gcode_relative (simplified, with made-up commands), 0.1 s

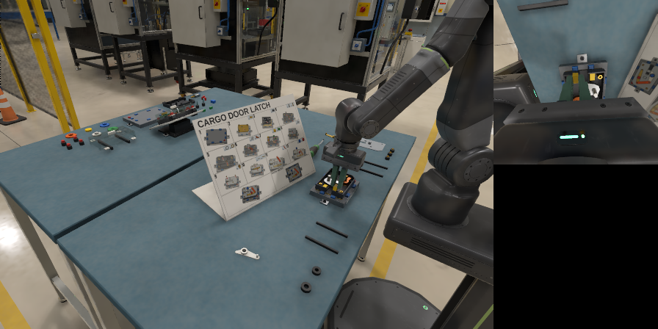R 332 157 72, 0 0 -100, 100 -1 0, 10. Base. Camera 141 887 553, 51 -69 -52, -80 -60 2

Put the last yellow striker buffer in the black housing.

G91 G1 X0.3 Y-2.0 Z-0.7 A0.0 B0.0 C0.5 S0.0
